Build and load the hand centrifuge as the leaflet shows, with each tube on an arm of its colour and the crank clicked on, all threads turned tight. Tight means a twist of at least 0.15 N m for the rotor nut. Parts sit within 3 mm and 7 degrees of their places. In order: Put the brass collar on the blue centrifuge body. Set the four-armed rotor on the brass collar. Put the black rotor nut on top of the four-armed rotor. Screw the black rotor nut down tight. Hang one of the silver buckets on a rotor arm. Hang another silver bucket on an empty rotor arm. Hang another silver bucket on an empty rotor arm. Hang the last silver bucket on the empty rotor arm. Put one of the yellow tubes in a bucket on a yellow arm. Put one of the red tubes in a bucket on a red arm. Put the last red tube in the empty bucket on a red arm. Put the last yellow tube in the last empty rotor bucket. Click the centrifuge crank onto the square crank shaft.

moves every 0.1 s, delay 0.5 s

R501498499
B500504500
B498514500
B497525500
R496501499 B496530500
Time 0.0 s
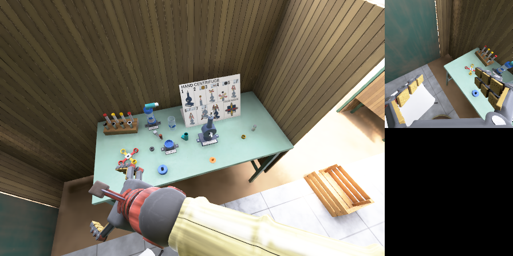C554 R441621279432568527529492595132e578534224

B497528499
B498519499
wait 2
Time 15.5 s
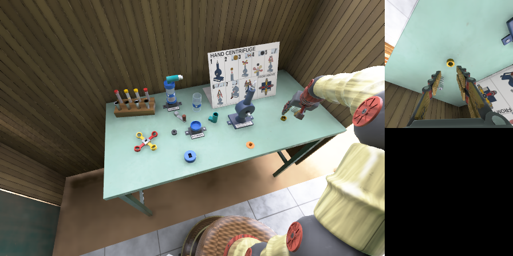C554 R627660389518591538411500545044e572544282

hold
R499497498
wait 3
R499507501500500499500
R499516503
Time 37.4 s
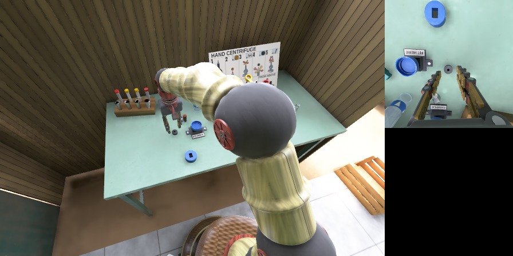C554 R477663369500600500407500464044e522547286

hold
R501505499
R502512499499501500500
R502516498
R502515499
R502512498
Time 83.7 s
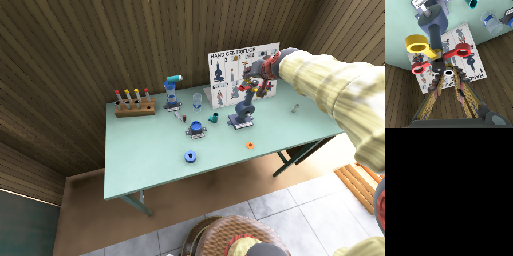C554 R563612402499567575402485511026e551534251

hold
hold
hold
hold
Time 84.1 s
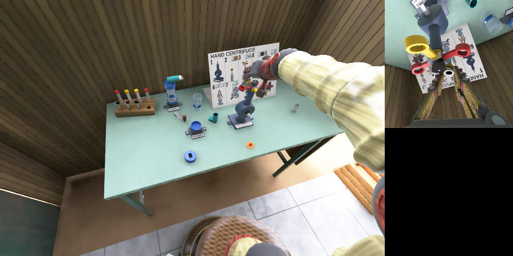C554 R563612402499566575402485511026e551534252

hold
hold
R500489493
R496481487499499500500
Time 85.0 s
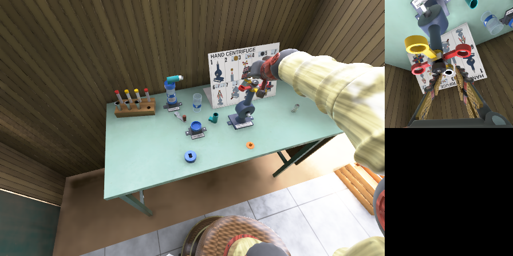C554 R563611401499567575402486511037e550533250

R446508500496488497500
R446509500496488497500
R446509500496488497500
R446510501496488498500
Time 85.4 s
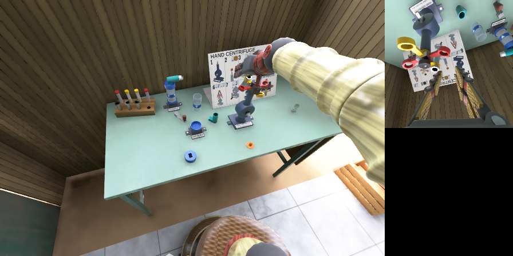C554 R550606397495570571400490502037e549532246

R447511501496488498500
R447511501497487498500
R447511502497487498500
R447512502497487498500
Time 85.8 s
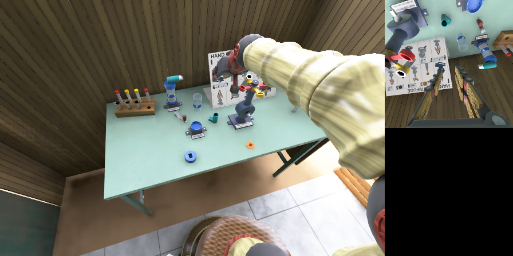C554 R527610397488575565401496486037e547532251

R447512502497487498500
R448512502498487499500
R448512502498487499500
R448513502498487499500
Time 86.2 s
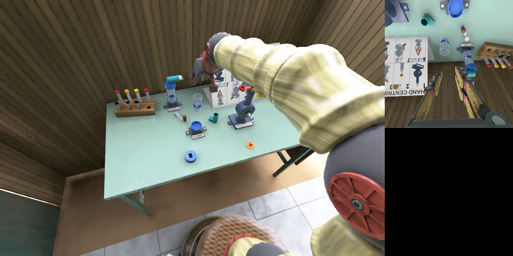C554 R504615398481580557405500469037e542534259

R448514502498488499500
R449515503498488500500
R449515503498487500500
R450515503499487500500
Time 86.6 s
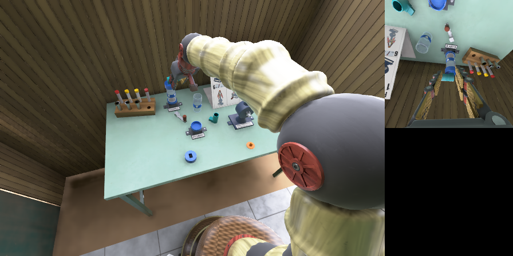C554 R481621399474583549412501452037e536537270

R451517503499487500500
R454520503499487501500
R461523503499489501500
R475520503500492501500
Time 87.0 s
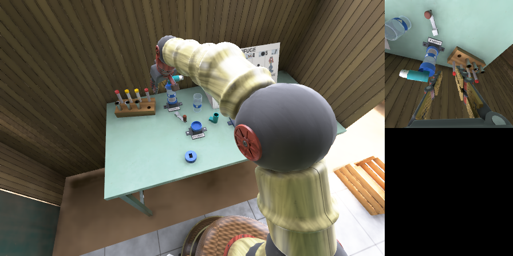C554 R458628401468586541422501437037e526543281

R488515502
R496507501
R499502499500500501500
R500499499
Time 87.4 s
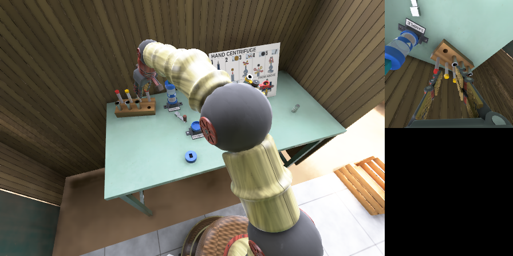C554 R437636403462587532436500423037e516552292

hold
R501499500
hold
hold
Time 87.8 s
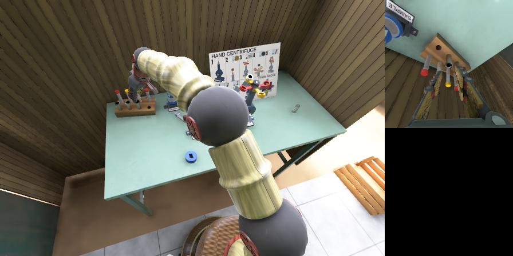C554 R430644404460587529441500419037e512557296

hold
R500504499
R498511500
R497516501500499500500
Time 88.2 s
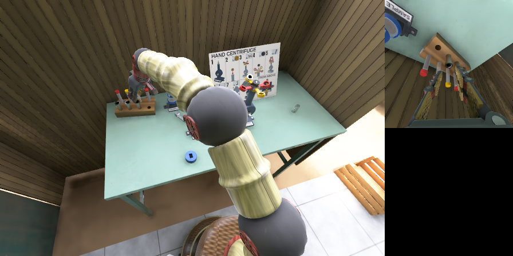C554 R429644404459587529441499419037e511558297

R497515502
R498512501
R498508500501500500484
R499504499
R500502499
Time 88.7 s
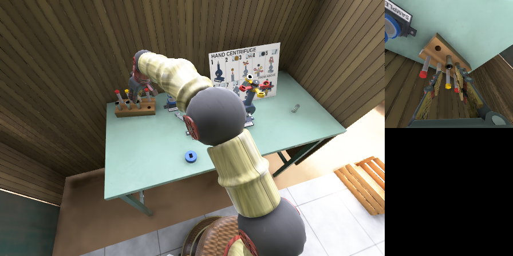C554 R429647404459587529441499419037e511559298

hold
hold
hold
hold
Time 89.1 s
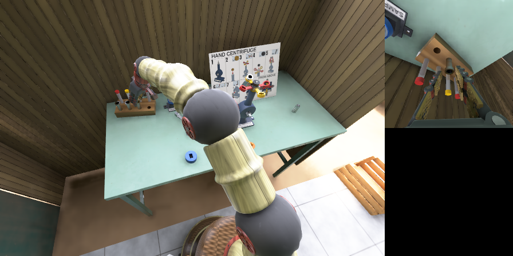C554 R428653405459587528442500418037e509562299

R501498499500500500494
hold
hold
R501486498
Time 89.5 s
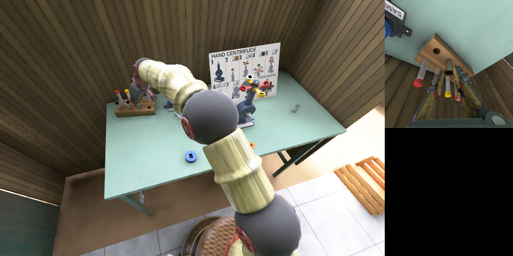C554 R427654405459587529442500418026e509562300

R501474498
R501465498
R502464498500501500500
R505463498499503500500
R511464497497506498500
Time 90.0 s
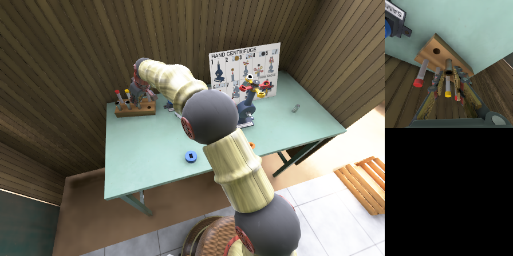C554 R427654405459587528442500418025e509562300

R521466497496512497500
R530467496495516496500
R536469494495518495500
R538471494495518495500
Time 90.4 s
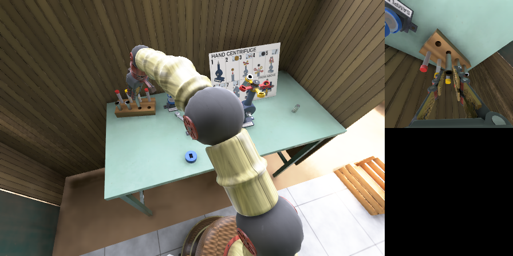C554 R428640405460587529441500419025e510559298

R539474494495519495500
R540474495496519495500
R541475494497519495500
R541475494497519495500
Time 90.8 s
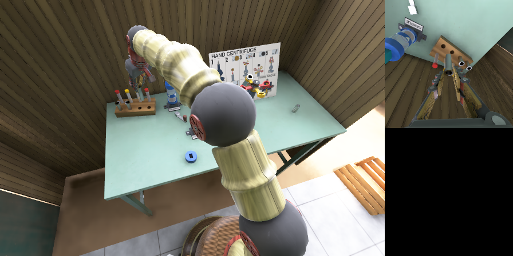C554 R437626404469590530427498431025e513554294

R541475494498519495500
R542476494499519495500
R542478494499519495500
R542477494500519495500
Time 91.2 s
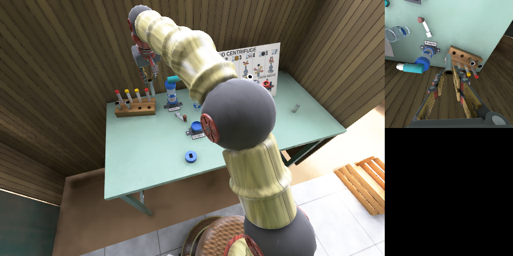C554 R454616402484594531411500454025e517548290

R542478495500519495500
R542478494501520495500
R543478494502520495500
R543479494503519494500
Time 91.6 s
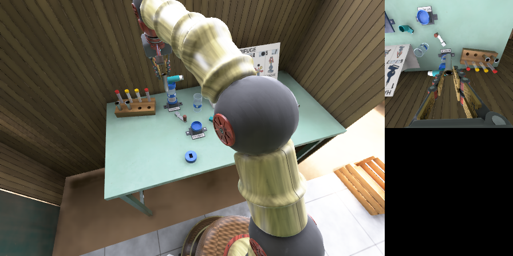C554 R471606400498595531402505480025e522544286

R543480494503518495500
R544481495504519495500
R545481494504519495500
R544482494505518494500
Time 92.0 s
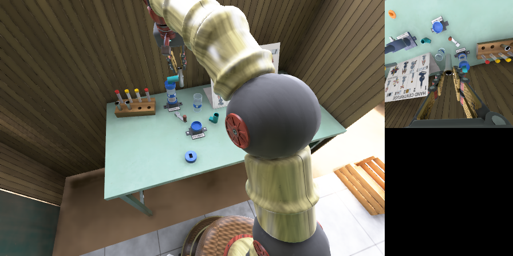C554 R488597398514594531401511509025e525542283

R544483495506518494500
R544484494506518495500
R545485494507518495500
R546486495507517494500
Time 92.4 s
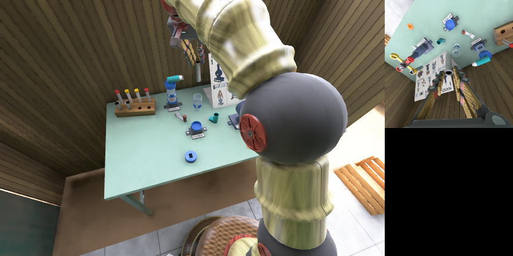C554 R506589396528591530408517536025e529539280

R546488495508517494500
R546492495508517494500
R546496495509517494500
R547499496510516494500
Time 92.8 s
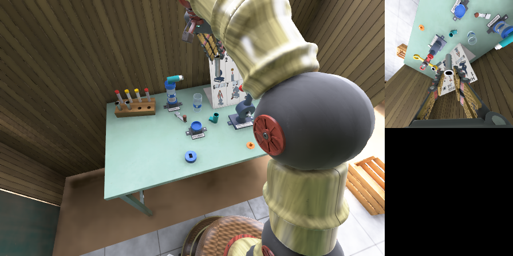C554 R525582394543586528422519560025e532538278

R545505497510515494500
R543513498510515494500
R536521500511514494500
R528527501510513495500
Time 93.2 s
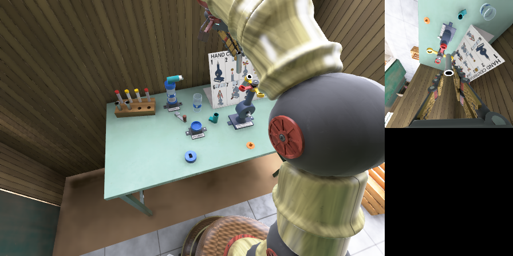C554 R544578393556579525442516580025e536536276

R519524500507509496500
R512518500504504498500
R506510499502501499500
R503504498
